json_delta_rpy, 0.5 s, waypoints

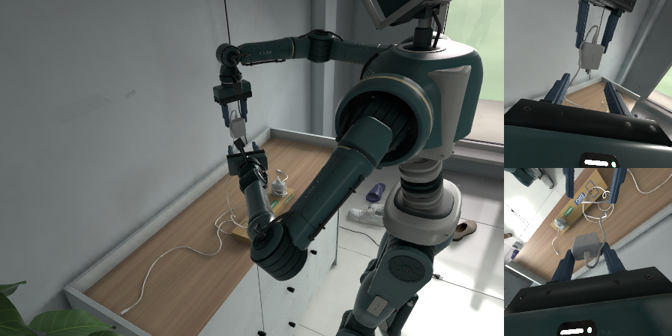R 545 27 363, 0 -1 -100, 48 88 -1, 50. L 483 92 307, 66 -75 0, -75 -66 1, 64. Base. Camera -104 895 809, 49 -71 -50, -84 -53 -8

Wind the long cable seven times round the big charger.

{"right": {"position": {"x": -0.1, "y": 0.1, "z": 0.7}, "rotation": {"roll": 0.5, "pitch": 0.5, "yaw": 64.2}, "grip": 0.37}, "left": {"position": {"x": -0.1, "y": -0.1, "z": 0.1}}}
